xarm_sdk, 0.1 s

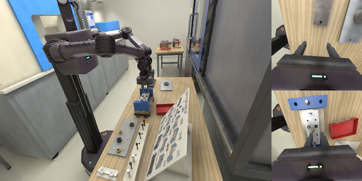R 517 -6 140, 1 0 -100, 100 -6 1, 26. L 510 264 89, 0 0 -100, 100 -6 0, 72. Base. Camera 644 -829 624, -21 85 -49, 98 18 -10
right.set_servo_cartesian([516.8, -6.0, 140.2, 179.3, -0.1, 86.4])
right.set_gripper_position(204)
left.set_servo_cartesian([509.7, 264.1, 88.8, 180.0, 0.0, 86.5])
left.set_gripper_position(555)
base.move(0.0, 0.0, 0.0)

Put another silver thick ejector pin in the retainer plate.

right.set_servo_cartesian([516.4, -51.8, 157.3, 179.5, -0.2, 86.4])
left.set_servo_cartesian([509.9, 263.4, 89.2, 180.0, -0.1, 86.5])
